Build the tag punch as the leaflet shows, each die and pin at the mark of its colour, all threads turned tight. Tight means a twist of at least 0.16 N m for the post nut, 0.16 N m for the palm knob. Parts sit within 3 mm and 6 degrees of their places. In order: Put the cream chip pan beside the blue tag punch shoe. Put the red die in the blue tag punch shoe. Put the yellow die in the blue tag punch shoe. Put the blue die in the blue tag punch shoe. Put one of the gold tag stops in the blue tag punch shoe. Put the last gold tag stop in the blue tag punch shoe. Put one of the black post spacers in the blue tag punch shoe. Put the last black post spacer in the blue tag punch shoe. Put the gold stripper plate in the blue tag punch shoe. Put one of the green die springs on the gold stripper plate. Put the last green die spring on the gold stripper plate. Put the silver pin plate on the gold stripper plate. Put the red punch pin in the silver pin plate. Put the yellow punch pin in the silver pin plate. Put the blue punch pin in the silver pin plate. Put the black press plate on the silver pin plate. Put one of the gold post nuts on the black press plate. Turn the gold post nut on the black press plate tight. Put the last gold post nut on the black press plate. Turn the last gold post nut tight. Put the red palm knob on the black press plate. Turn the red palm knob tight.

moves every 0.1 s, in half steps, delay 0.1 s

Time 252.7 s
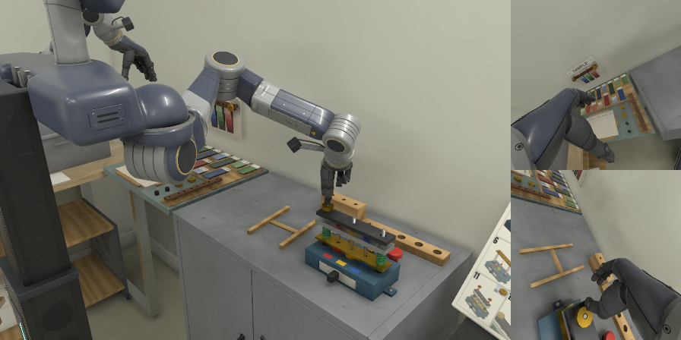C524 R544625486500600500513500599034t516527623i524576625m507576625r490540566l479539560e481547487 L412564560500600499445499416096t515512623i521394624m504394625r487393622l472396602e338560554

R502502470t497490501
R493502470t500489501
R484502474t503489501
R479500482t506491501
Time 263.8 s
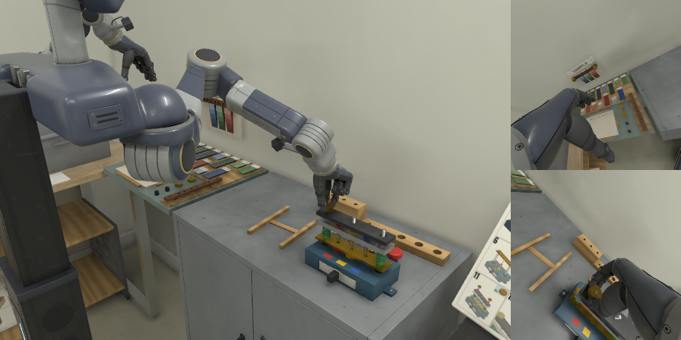C524 R540625475500600500557500582019t513530624i524560624m506567626r490543556l478541551e470545489 L412563560500600499445500416096t515512623i521394624m504394625r487393622l472396602e338560554

R509498491499532498500e461522512
R507498492e487510505
R507498492499504498500t513534485i496486495m500479490
hold
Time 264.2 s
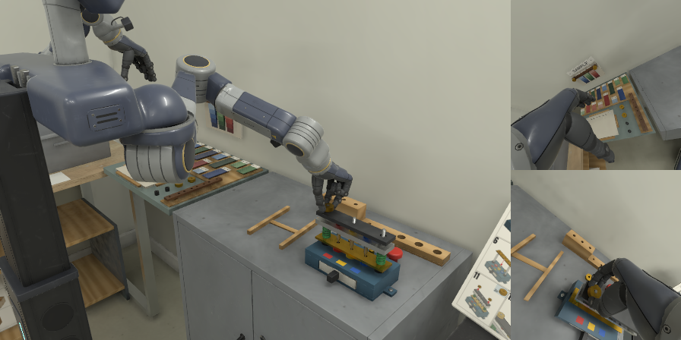C524 R540625475499600500572500569019t511530624i525560625m505567626r490543556l478541551e464549491 L412564560500600499445500416096t515512623i521394624m504394625r487393622l472396602e338560554

hold
hold
R507498492499528498500
R509498491499550498500t509534485i496483494m501477490e441526508
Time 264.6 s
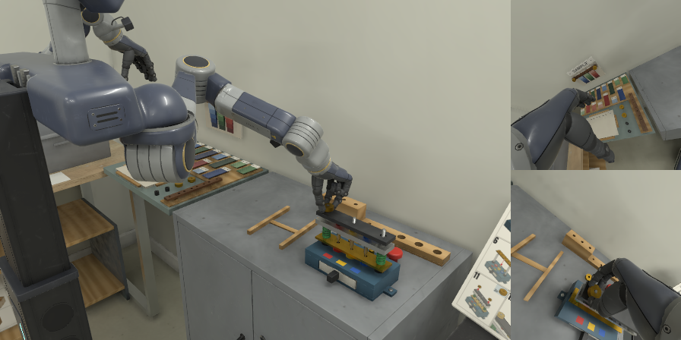C524 R540625475500600500572500569019t512530624i524561625m504566625r490543556l478541551e463549491 L412564560500600499445500416096t515512623i521394624m504394625r487393622l472396602e338560554

R508498485497538499500t494523489i498486494m502481492e455530508
Rt493512494i498486494m502484493
Ri499485494m502486494
Rt492512494i498484494m500485493
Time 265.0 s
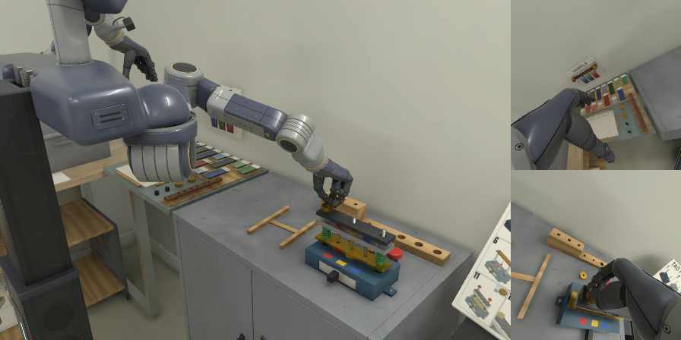C524 R542624477500600501587500550000t527551617i523557624m506559624r490543556l478541551e455553492 L412564561500600499445499416096t515512623i521394624m504394625r487393622l472396602e338560554

Rt492513494m499484493
Ri497483493m498483492
R497498495500500500500t492514493i496482493
Rm497482492
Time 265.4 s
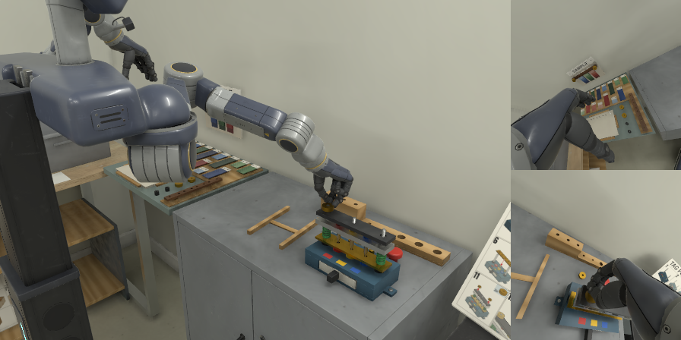C524 R542624476501600501587499549000t528552618i525557625m508559625r490543556l478541551e455553492 L412564560500600499445499416096t515512623i521394624m504394625r487393622l472396602e338560554

Rt492515492
Ri495481493
Rt493516491i495481492
Rm501484491
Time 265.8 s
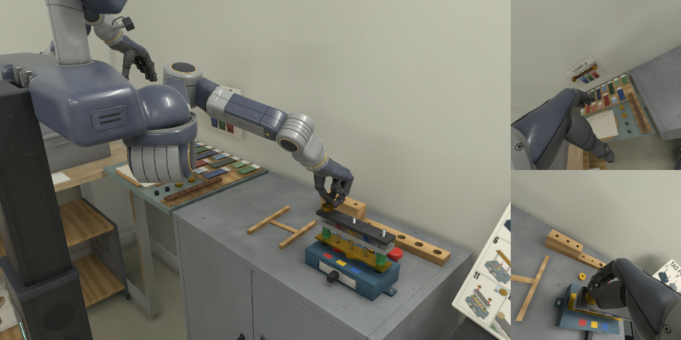C524 R543624477501600502587498549000t526551618i524557626m504556625r490543556l478541551e455553492 L412564560500600499445499416096t515512623i521394624m504394625r487393622l472396602e338560554

R494502489
hold
Rt496513492i499482493m503488494
Rt494499498i501492497m504497498r500499502l500499501
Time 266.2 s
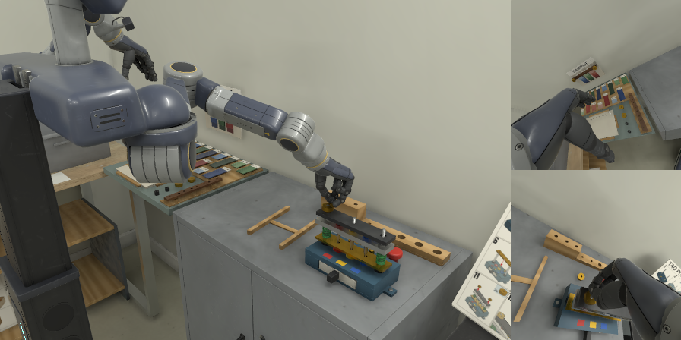C524 R543623476501600502587498549000t523551618i520557626m502553623r490543556l478541551e455553492 L412563560500600499445499416096t515512623i521394624m504394625r487393622l472396602e338560554

Rt493477504i502510501m504513502r500499504l501498506
Rt493465505i503519502m501518502r500498509l501498505
Rt494466505i503520501m501522502
Rt496468505i502513500m500514501r500499505l500500502
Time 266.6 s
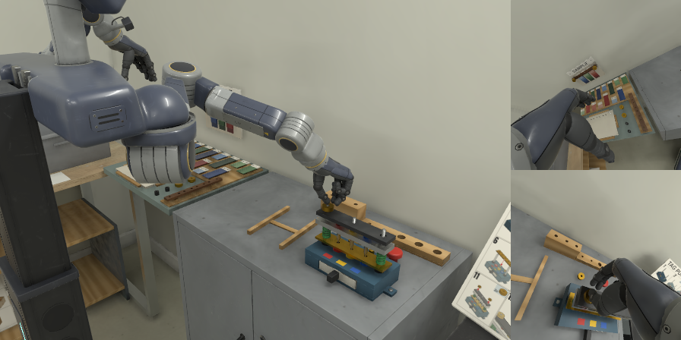C524 R542623476501600502587498548017t517536620i522569627m506567625r490541562l479539556e455553492 L412563560500600499445500416096t515512623i521394624m504394625r487393622l472396602e338560554

Rt497476503i501504499m500506500r500500502l500500502
Rt500495501
Rt501504500i500499499m500499500r500500501l500500502
Rt501507500
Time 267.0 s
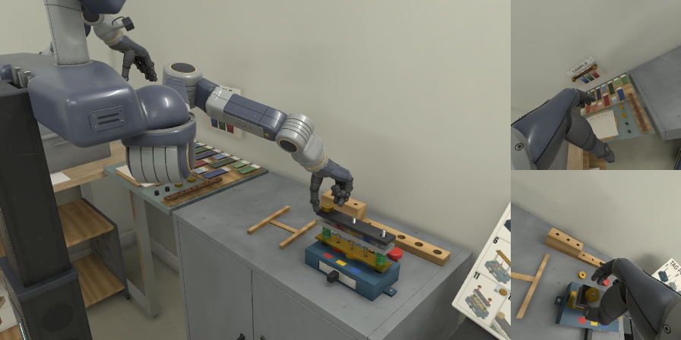C524 R542624476500600501587499549051t514511624i523577626m506576625r490541565l478539558e455553492 L412563560500600499445499416096t515512623i521394624m504394625r487393622l472396602e338560554

Rt500505500
Rl501500501
Rt500502501i500499500
hold
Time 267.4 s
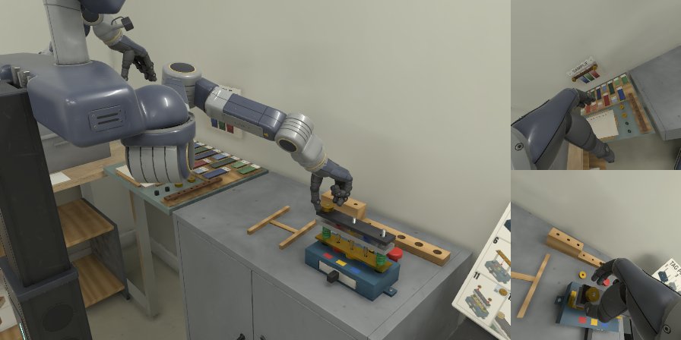C524 R542624476501600501587499549044t515517624i523576626m506576625r490541566l479539559e455553492 L412563560500600499445500416096t515512623i521394624m504394625r487393622l472396602e338560554

hold
R498484492498498501500
R498468488498494501500e500496500
R506474494500484500500
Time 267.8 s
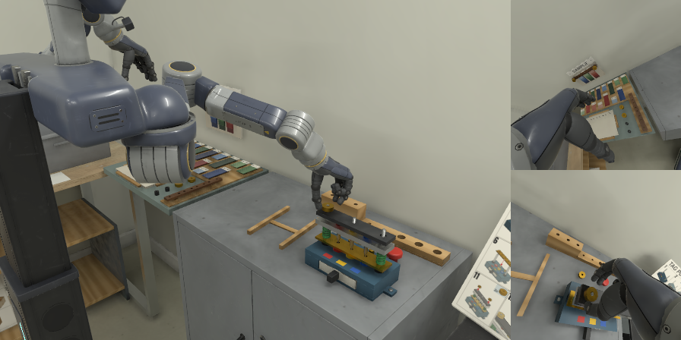C524 R542622475500600500586500550042t515518625i523575626m506576625r490541566l479539559e455552492 L412563560500600499445499416096t515512623i521394624m504394625r487393622l472396602e338560554

R515486503500474500500
R521494509500468500500
R523498510500464500500
R523500508500464500500
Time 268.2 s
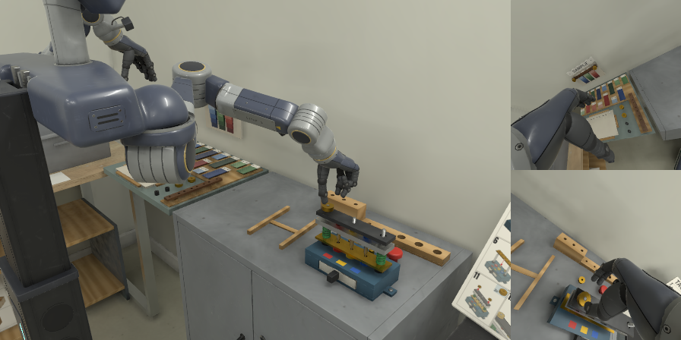C524 R545619477500600500574500567042t515518625i523575626m506576625r490541566l479539559e461552492 L412563560500600499445500416096t515512623i521394624m504394625r487393622l472396602e338560554

R521500509500464500500e552496491
R521500509500464500500
R521500509500464500500
R521502509500464500500
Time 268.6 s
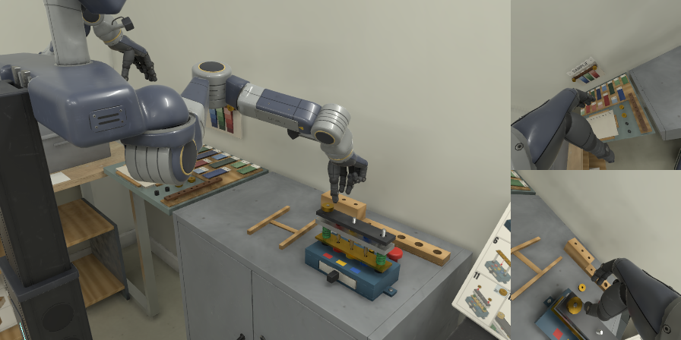C524 R550619480500600499552501585042t515518625i523575626m506576625r490541566l479539559e473552490 L412563560500600499445500416096t515512623i521394624m504394625r487393622l472396602e338560554

R523504508502466499500
R523504508502466499500e548504484
R520504508500464500500
R520506508500464500500
